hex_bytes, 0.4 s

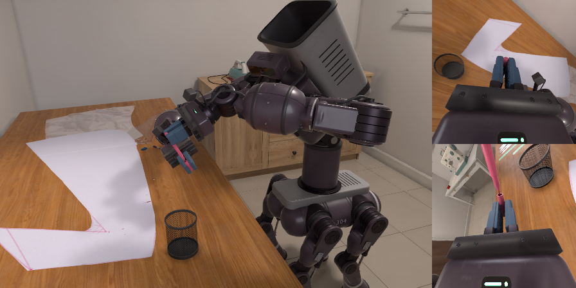R -92 451 927, 44 30 -85, -84 47 -27, 8. L -126 329 857, -85 46 -26, -42 -31 85, 8. Camera 605, -1 38 92, 100 3 0

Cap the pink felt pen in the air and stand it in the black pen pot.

8CC801806800800800FEA800800800800800800FFF
